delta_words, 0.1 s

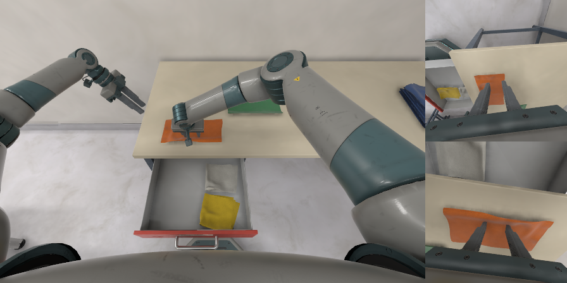R -99 688 521, 0 93 38, -100 0 0, 54. L -323 570 583, 47 88 4, -9 0 100, 33. Base. Head 0 55. Camera 1510, 0 82 57, 100 0 0

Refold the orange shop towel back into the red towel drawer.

R down 3 away 2 L right 0 B500500500
